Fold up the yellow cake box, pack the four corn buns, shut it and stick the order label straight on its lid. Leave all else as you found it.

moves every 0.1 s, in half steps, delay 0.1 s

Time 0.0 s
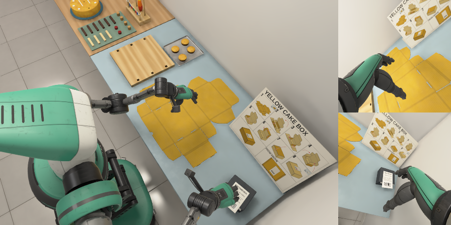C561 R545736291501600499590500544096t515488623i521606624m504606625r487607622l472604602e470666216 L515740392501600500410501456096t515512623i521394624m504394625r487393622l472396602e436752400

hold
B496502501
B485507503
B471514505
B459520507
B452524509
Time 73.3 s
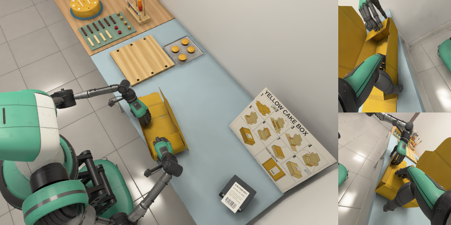C561 R488780346494598517465482592096t515488623i521606624m504606625r487607622l472605602e449771265 L457796403502600500431501573063t515492624i521414625m504414625r487413621l472412609e362767417

hold
hold
Lm499487502
hold
Rm501498501
hold
hold
hold
Rm500499500 Li499502500
hold
hold
hold
Lm500487503
hold
hold
hold
Lt500500501
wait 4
Rm500499500 Li500502501
hold
hold
Lt500499499
Li500502500
hold
Rm499499501 Lt500501500
hold
hold
hold
Rm500499500
Rt500508502i500493502m500497500r500497500l500498501 Li500502499
R505502504t500514502i500488502m500492500r500491500l500494503
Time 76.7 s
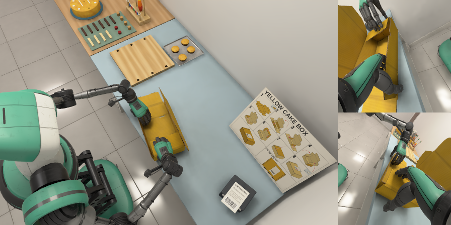C561 R488780346494598517465482592096t515488623i521606624m504606626r487607622l472605602e449771264 L457796403502600500431501572063t515492624i521415626m504414625r487413621l472412609e362767417

R504502505501500502500t500516501i500486501m500488500r500489500l500492504
R504504505502500503500t500512500i500489500m500488500r500489500 Li500499500
R502506506504500502500t500510500i500490500m500488500r500489500l500496502
R503504508t500506500i500489500m500488500r500489500l500493503 Li500498500
R500504507503500500500t500506500i500490500m500488500r500489500l500489503
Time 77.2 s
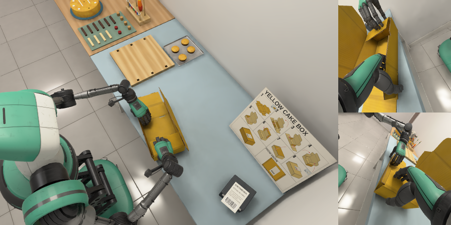C561 R487780347493598519465480592070t515507625i521590626m504594625r488592622l472596606e449771265 L457796403502600500431501573062t515492624i521416625m504414625r487413621l472412609e362767417

R500504507502500503500i500501500m501500500r500497500l500492502
R500506507502500503500t501516499i500495500m500498500r500498500l500495501 Lm499487502
Rt502529494i499488499m500495499r500499500l500498500
R500504507503500500500t503536489i499480497m500490498r500498500l500497500 Li500500501m498487503
R502504509504500502500t499488501i500499500m500495500r500498500
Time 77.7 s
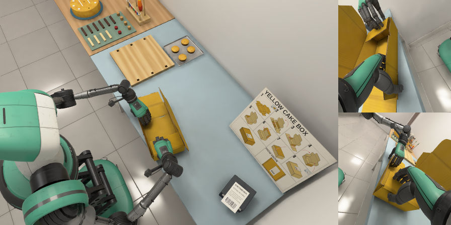C561 R487780348492597521466477591044t516524624i521582626m504585625r488583622l472585609e448772265 L457797403502600500431501573063t515492624i521415625m504414625r487413621l472412609e362767417

R500502510t499480502m500499501
R500502513501500502500t499478502i501508501
R500504510503500500500t500491500i501505500
R502504509504500502500t500501500i500501500
R503504508i500499500
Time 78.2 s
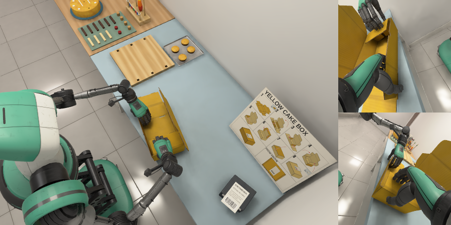C561 R486780350491597524466474590057t515509624i521582626m504580625r488581622l472583609e448773266 L457796403501600500431501573063t515492624i521415626m504414625r487413621l472412609e362767417

R513504508497500500500
R524506509493500498500
R530514510490500497500m500501501 Li501499500
R530520513490500497500
R528522511493500498500 Lm499488503
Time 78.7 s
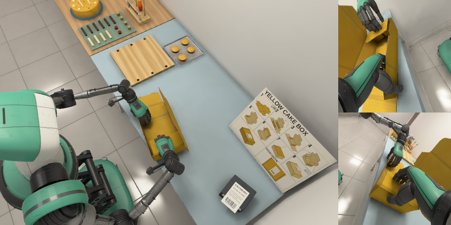C561 R489781352492597522466476591053t515513624i521581626m504581625r488581622l472583609e450771268 L457796403502600500431501573063t515492624i521415626m504414625r487413621l472412609e362767417

R527522510494500499500
R523522508494500499500m499498500
R515524506493500498500
R509526506489500496500
R505526504486502495500
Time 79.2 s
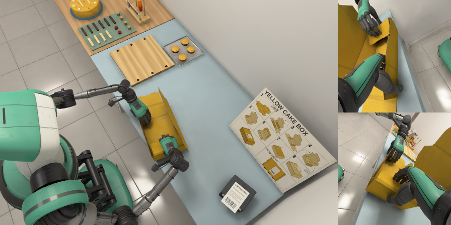C561 R494785353493598518465481592054t515513624i521581626m504582626r488581622l472583609e453769271 L457796403502600500431501573063t515492624i521415625m504414625r487413621l472412609e362767417

R504520502m500498500
Ri499499499m500498499
hold
hold
hold
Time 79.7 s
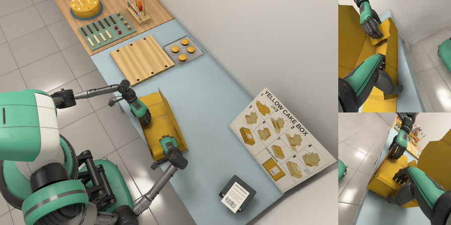C561 R494788353496599512465487593052t515513624i521580625m504580625r488581622l472583609e453769271 L457796403502600500431501573063t515492624i521415625m504414625r487413621l472412609e362767417

R504506499497500500500t500503500m500500501r500497500l500498500
R504510499494500499500t500505500i501500501r500495500l500495500
R504512499t500505500m500500501r500495500
R504512499494500499500t500504500r500495500l500495500
R504512499494500499500t500504500r500499500l500495500
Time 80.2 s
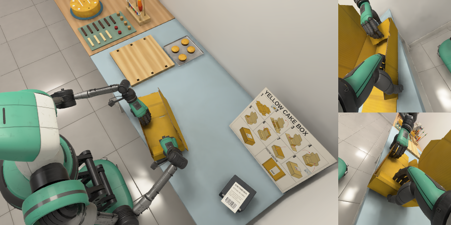C561 R494789353496599510465489593049t515517624i521581625m503581625r488577622l472579609e454769271 L457796403502600500431501573063t515492624i521415625m504414625r487413621l472412609e362767417

R506512498494500499500t500504500l500495500
R506514498494500499500t500504500l500495500 Li500499499
R506514498t500506499i500496499m501497499r500499500l500502500
R504512499496500498500
R504512499494500499500t500505499i500495500m500496500l500502500 Li500500501
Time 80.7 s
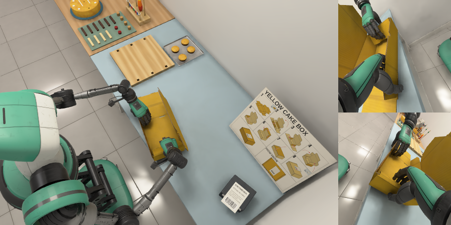C561 R495791352497600506465493593043t515522624i521580625m504580625r488577622l472573609e454769271 L457796403502600500431501573063t515492624i521414625m504414625r487413621l472412609e362767417

R504512499494500499500m500497500r500498499
R505512496494500499500t500505499i499496500m500497500r500498499
R505514496t500505499i499495499m500497499r500499500l500498500 Li500501500m498488502
R505514496496500498500m500497500
R506514498494500499500t501503500m500497500
